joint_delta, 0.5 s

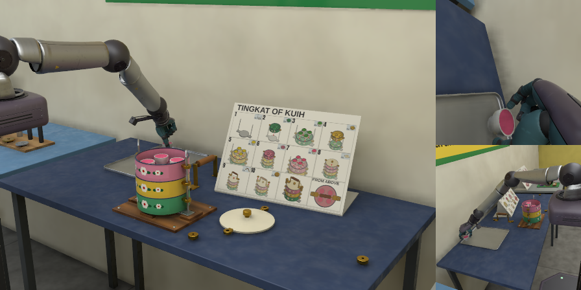R joints 12 95 35 43 14 10 -90, 791 87 34, 29 -9 -95, 67 73 13, 32, tips 15 14 124, 15 79 125, 6 44 74, -10 40 66, -21 39 59. Torso joints 834. Base. Camera -689 -1319 659, 75 59 -30, 61 -79 -1

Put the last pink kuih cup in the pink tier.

R499505499495516500484493t500505500i500495500m500500500r500500500l500500500 T501 B500500500
